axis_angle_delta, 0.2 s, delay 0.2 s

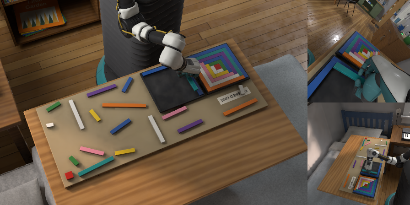R 465 -146 48, 0 0 -100, 26 97 0, 5, tips 17 33 107, 18 59 108, 7 45 63, -10 43 56, -22 42 51. Base. Camera 1130 -969 1563, -37 35 -86, 64 77 4

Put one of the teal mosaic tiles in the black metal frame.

position: 0.1 0.1 -2.0; rotation: 0.21 0.88 -0.42 2.4; gripper: 0.0; thumb: 0.1 0.5 -0.3; index: 0.1 -0.6 -0.3; middle: 0.0 0.0 0.0; ring: 0.0 0.0 0.0; little: 0.1 -0.1 0.1
base: 0.0 0.0 0.0
